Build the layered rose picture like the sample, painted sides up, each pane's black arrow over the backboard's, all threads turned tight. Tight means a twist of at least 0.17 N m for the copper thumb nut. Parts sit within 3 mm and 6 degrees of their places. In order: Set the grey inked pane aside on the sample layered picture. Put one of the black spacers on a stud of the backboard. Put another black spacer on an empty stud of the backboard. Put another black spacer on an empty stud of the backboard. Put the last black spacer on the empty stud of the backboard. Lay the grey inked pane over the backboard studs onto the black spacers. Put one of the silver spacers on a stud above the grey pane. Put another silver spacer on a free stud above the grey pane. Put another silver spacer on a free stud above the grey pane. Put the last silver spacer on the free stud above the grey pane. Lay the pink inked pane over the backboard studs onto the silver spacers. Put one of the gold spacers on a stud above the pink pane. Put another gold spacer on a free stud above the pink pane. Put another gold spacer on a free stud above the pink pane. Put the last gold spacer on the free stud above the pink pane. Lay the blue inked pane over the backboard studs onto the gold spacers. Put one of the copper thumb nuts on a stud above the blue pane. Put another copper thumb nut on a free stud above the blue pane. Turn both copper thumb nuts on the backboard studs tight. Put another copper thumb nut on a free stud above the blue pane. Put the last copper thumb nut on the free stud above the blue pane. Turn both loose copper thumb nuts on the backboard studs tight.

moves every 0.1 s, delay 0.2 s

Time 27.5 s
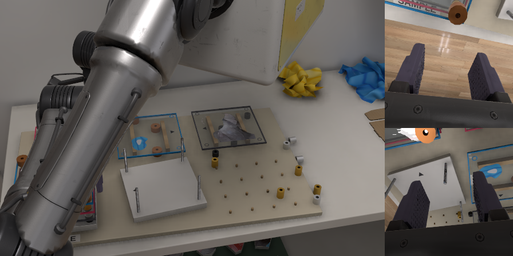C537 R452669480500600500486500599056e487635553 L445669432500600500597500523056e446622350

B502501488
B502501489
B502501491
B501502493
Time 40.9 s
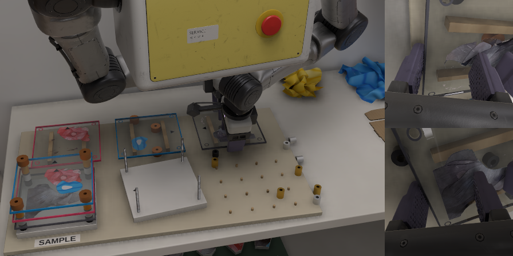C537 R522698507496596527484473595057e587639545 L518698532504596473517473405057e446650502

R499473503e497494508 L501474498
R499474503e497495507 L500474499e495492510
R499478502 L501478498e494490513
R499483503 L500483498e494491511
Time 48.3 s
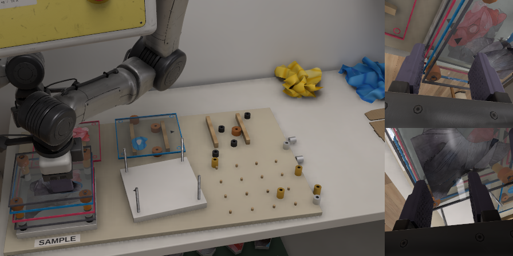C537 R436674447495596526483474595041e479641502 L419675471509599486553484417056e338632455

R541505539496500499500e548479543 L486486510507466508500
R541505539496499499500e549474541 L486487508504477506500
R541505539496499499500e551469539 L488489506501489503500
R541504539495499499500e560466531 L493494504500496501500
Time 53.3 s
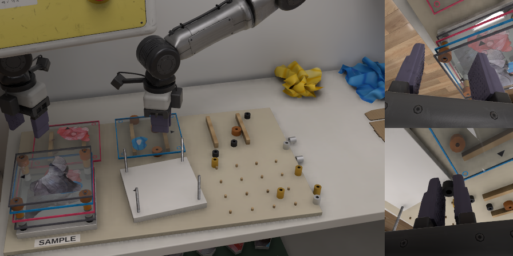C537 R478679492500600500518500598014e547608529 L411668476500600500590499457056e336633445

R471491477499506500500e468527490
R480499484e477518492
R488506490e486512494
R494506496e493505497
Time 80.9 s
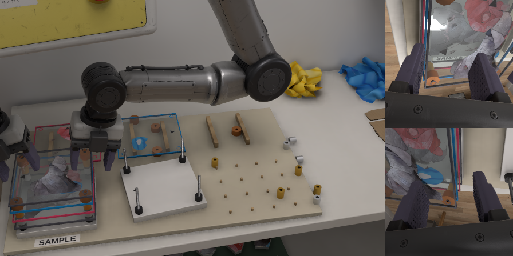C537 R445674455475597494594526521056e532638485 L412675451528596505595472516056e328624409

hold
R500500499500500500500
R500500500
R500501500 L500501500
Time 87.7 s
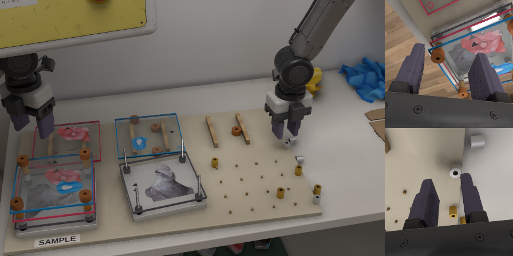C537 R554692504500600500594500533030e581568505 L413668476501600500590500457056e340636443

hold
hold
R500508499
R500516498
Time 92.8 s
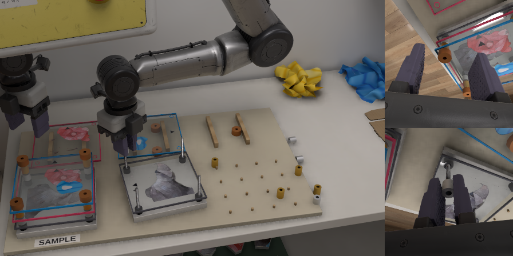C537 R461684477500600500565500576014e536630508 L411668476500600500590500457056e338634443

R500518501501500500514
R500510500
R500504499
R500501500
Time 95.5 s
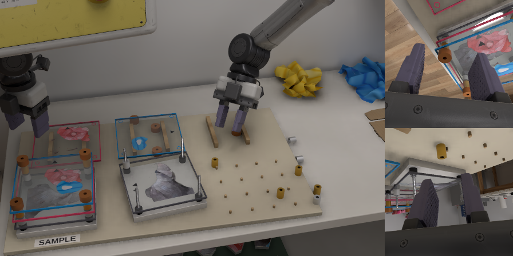C537 R520683496469578446587500450031e578580508 L411668476501600500590500457056e338634442

R538504518490532512500e506504480
R542504521492532513500e504511479
R545504521493530513500e501518478
R544505521495526511500e498525476
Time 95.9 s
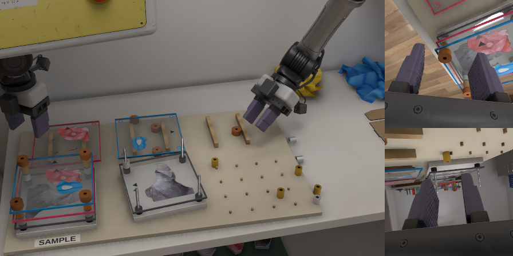C537 R538684504433562459552500415031e581579499 L411668476501600500590499457056e338635443

R537505517497519508500e496528476
R528507512498511505500e494528480
R521511508e491530486
R514515506e488531491
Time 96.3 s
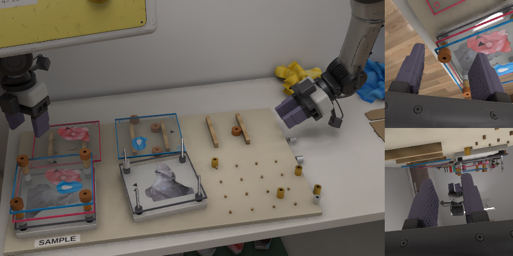C537 R553686511418552477527501404031e580586492 L411668476501600500590499457056e338634443

R508518503e486530493
R503518501e487526497
R500511500e493514502
R500503501500500500500
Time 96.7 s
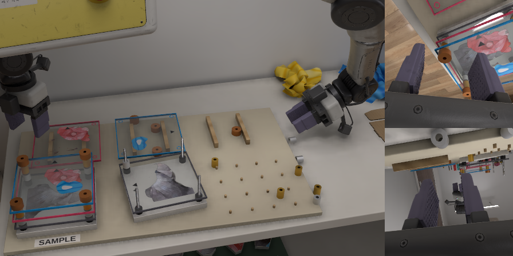C537 R559692513416550478526500403031e576598487 L411668476500600500590500457056e338634442

R500500501
hold
R499503499
R499510500
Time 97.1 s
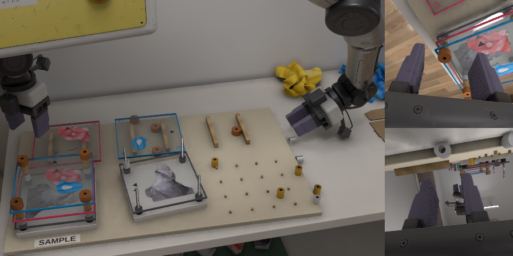C537 R559694513416550478526500403031e574601487 L411668476501600500590500457056e338634443

R500516500
R499519500
R500516500500500500469
R500510500
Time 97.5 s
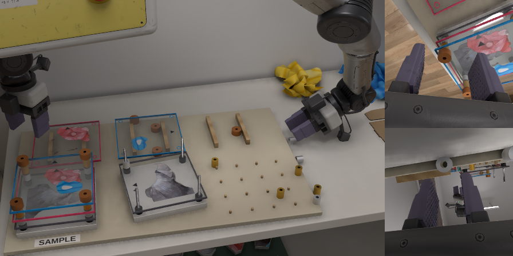C537 R559698513416550478526500403031e571605488 L411668476500600500590500457056e338634443

R500504500
hold
hold
hold
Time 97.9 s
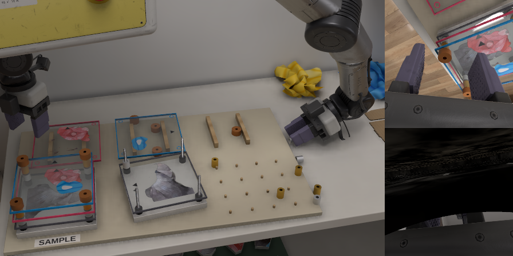C537 R559702513416550478526500403021e567611489 L411668476501600500590500457056e338634443

hold
hold
R498491499
R495483498500498499500
R487481492502488494500
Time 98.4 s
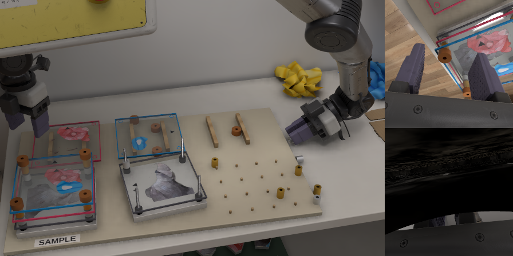C537 R559702513416550478526500403014e567611489 L411668476500600500590500457056e338634443

R477485487504477490500
R471488484507468487500
R473490484510462485500
R476492485514457485500
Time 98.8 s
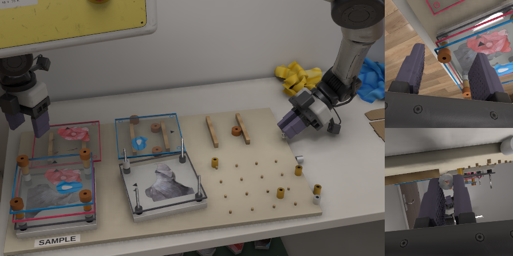C537 R551694509432561460551500414014e578593490 L411668476501600500590500457056e338634443

R478493487517456486500
R480493490518456489500
R481493491519457492500
R481494494521457496500
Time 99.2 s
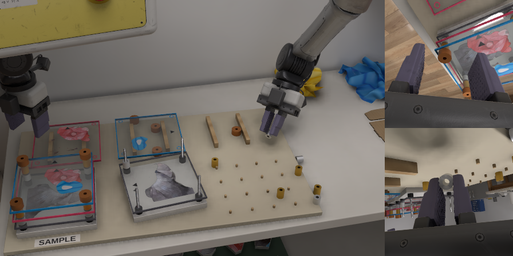C537 R542692503471580447588500452014e580584496 L411668476500600500590500457056e338634442

R480494494522457499500
R479494496522456502500
R479494496521456504500
R478493496520457508500
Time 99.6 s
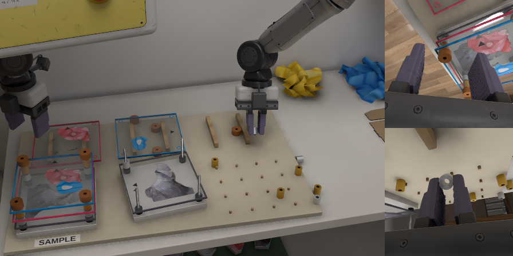C537 R533689500505595469598501519014e580582498 L411668476500600500590500457056e338634443

R476493495519457511500
R474492495517457514500
R473492494515457516500
R472491492512457518500
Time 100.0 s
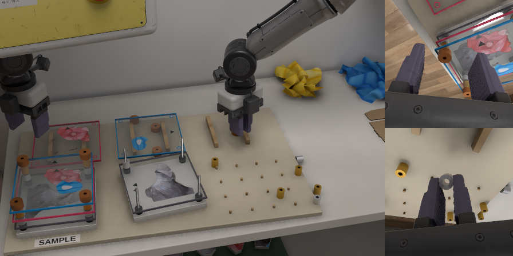C537 R525686499503600496575501566014e581582497 L411668476501600500590500457056e338634443

R470490490509457519500
R467489488505457520500
R465488486502457521500
R464488485500461520500
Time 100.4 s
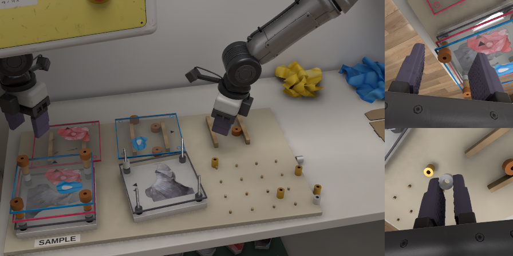C537 R513682495476597505522500597014e582580496 L411668476501600500590500457056e338634443

R466488485498467517500
R472494488498478511500
R480502492499490505500
R490506495
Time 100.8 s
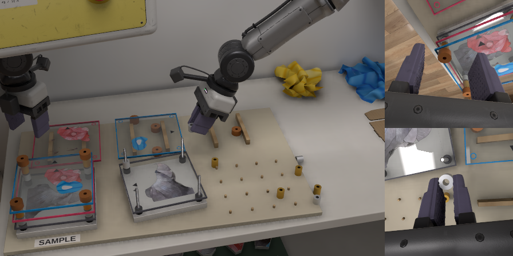C537 R497677489453587485469500595014e579582501 L411668476500600500590500457056e338634442

R496504498
R500501500
hold
hold
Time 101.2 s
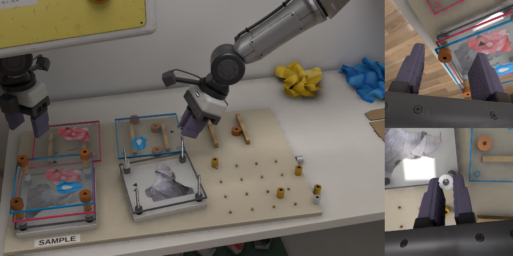C537 R495679488453587484467500594014e578586501 L411668476500600500590500457056e338634443

hold
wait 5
R500502500
R500505500
R499506500
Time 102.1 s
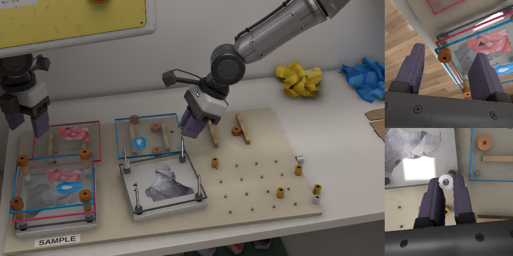C537 R495679488453587484467500594014e578586501 L411668476501600500590500457056e338634443

R499505500
R500504500
R500505500
R500509500
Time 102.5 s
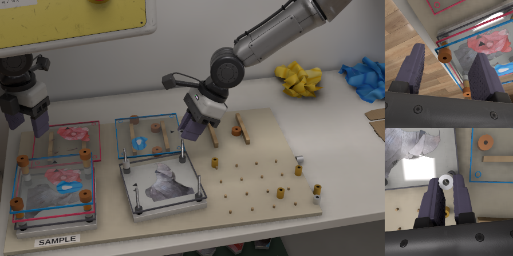C537 R494681488453587484467500594014e578587501 L411668476500600500590500457056e338634443

R500514500
R500520501
R500524501
R500522500
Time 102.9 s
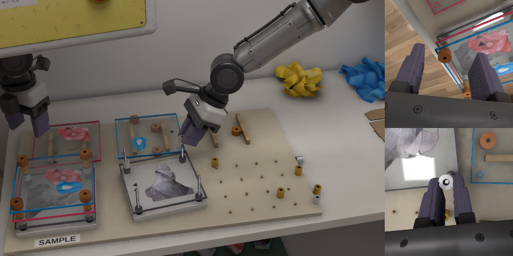C537 R495686487453587484467500595014e577590500 L411668476500600500590500457056e338634443

R500517499500499500514
R500510500
R500505501500500500500
hold
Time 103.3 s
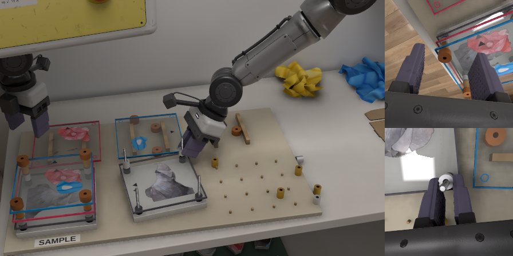C537 R495694487453587483467500594014e574595500 L411668476500600500590500457056e338634443

hold
hold
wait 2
R506494501500502499500
R512490502501506497503
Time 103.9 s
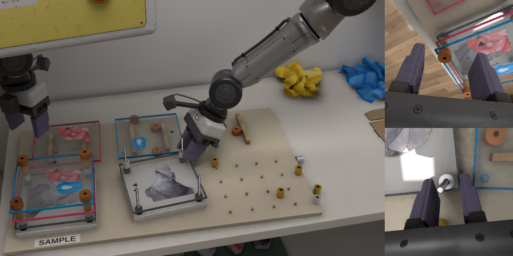C537 R495694488453587484467500594028e574596500 L411668476501600500590500457056e338634443

R522492504502516492500
R527499504502526488500
R531502505501534484500
R533503506499539482500
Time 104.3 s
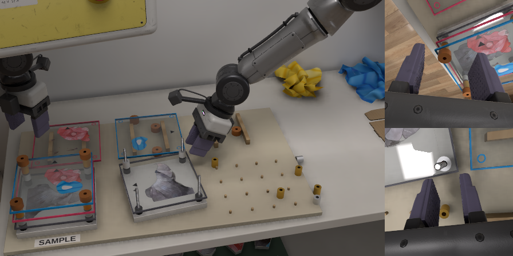C537 R501692489458590492481500598028e577592496 L411668477501600500590500457056e338634442

R533502506497542480500
R532502504494543480500
R529502502491543481500
R528502501488543483500
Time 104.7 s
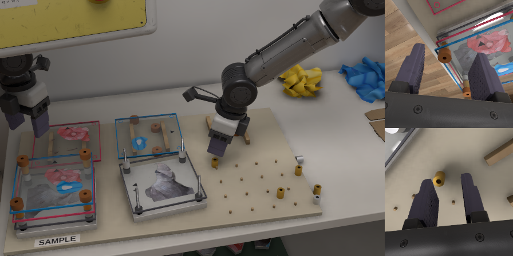C537 R514693491482598506535501594031e580590485 L411668476501600500590499457056e338634443

R527501500486543485500
R526500499483543487500
R524500498481543490500
R523500498480542493500
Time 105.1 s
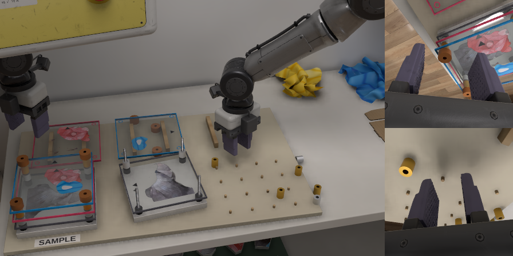C537 R525693491505600492583500556031e580590483 L411668476501600500590500457056e338634443

R522499498480542496500
R520499499480543499500
R519499499480543502500
R518499499480542506500
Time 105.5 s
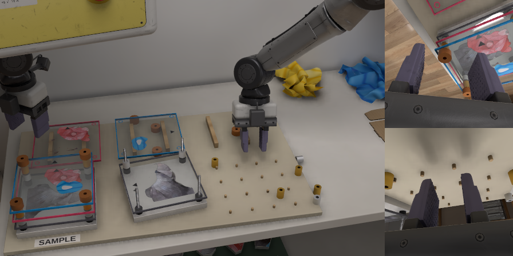C537 R536693490496591459600500491031e582585487 L411668476501600500590500457056e338634442

R518498501481541509500
R518498503483541511500
R519498504485542513500
R522498505487542515500
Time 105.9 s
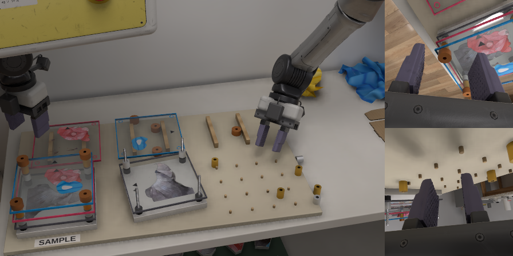C537 R543692490464578448582500443031e582583488 L411668476501600500590500457056e338634442

R525498507489541517500
R528499508493537516500
R527501507496530513500
R521505505498517507500
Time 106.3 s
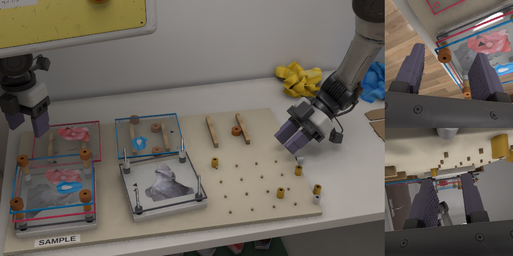C537 R552692493424558469538500407031e581589476 L411668476501600500590499457056e338634443

R513507504499506503500
R505505502
hold
hold
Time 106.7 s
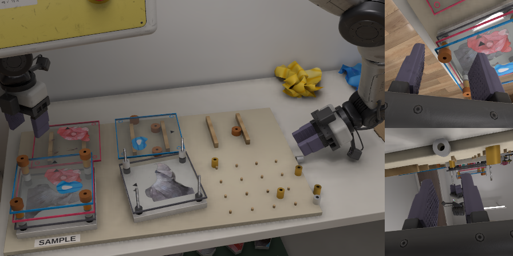C537 R560693495415550485517500401031e577598470 L411668476500600500590500457056e338634443

hold
R501508500
R501515499
R499520499
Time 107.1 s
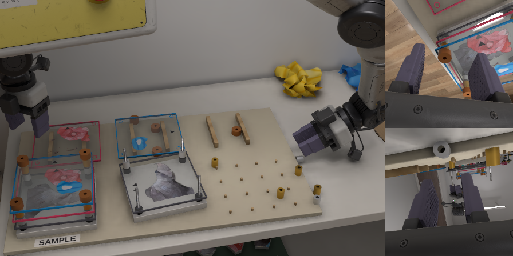C537 R560694494415550485518500402031e577598471 L411668476501600500590500457056e338634443

R499518500500500500469
R500512500
R500505500
hold
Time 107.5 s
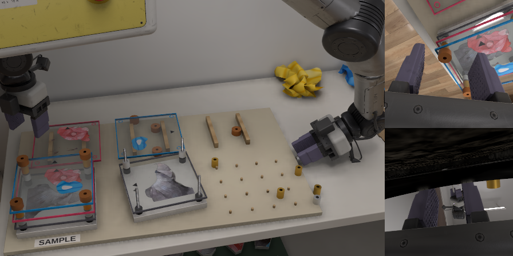C537 R561701494415550485517500402031e571607472 L411668476500600500590500457056e338634443

hold
hold
hold
hold
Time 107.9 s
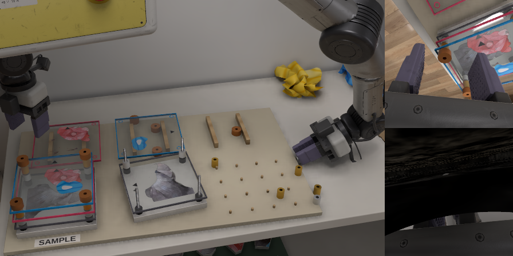C537 R561702494415550485518500402015e571608472 L411668476501600500590500457056e338634443

hold
R498491498
R494482495500498499500
R486480487502488493500
R476485479504477488500
R472488474507468483500
